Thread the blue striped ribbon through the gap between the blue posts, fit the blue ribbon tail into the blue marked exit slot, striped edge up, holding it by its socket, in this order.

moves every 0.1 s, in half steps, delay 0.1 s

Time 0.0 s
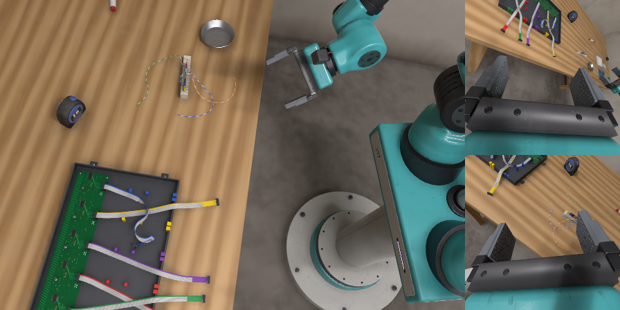C567 R546698374415544473453458578094 L561686238420544540514449585094

hold
R494502492497500497500
R487506481493498490497
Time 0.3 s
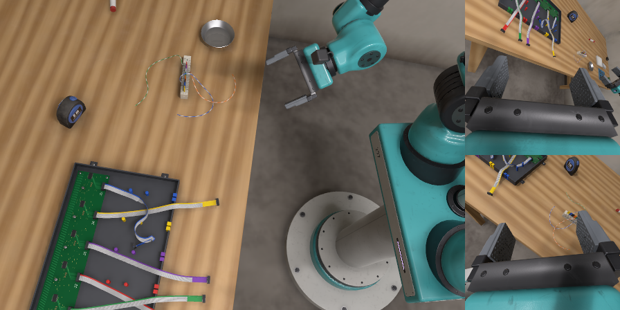C567 R546699374415545472453458578094 L561686238420544540514449585094

R476512468489498482500
R469518457484498477496
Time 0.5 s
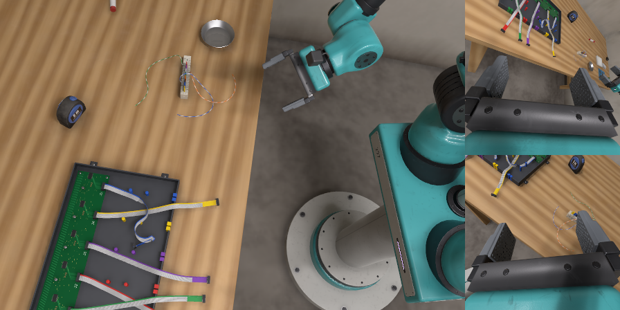C567 R544699371417548470450464579091 L561686238420544540514449585094

R465522450483498474500
R463522449485500473500
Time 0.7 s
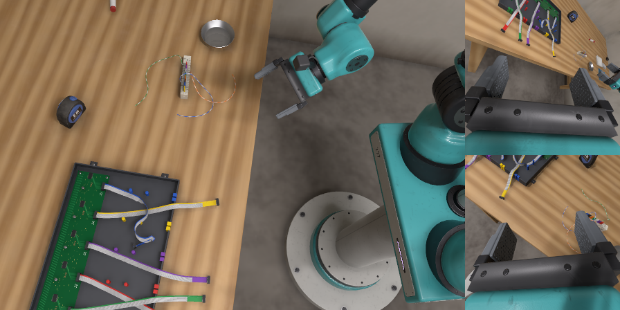C567 R540702366422553466447474581090 L561686238420544540514449585094

R463520449488504471500
R463520449489506472496
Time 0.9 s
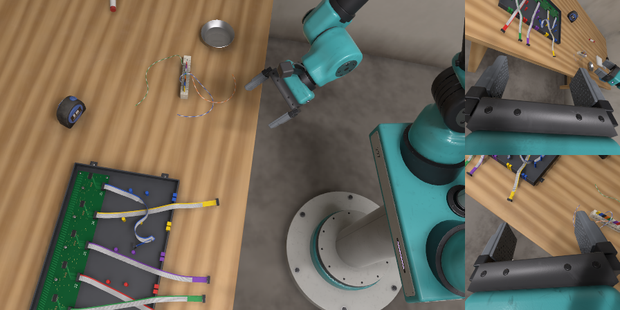C567 R535704360428559464445484582090 L561686238420544540514449585094

R464520452491508474500
R464520452493512473500
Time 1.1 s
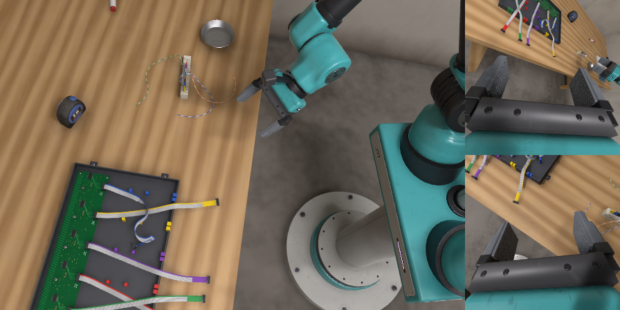C567 R531706355434565463446493584086 L561686238420544540514449585094

R471516458496510478500
R477512470498508485500
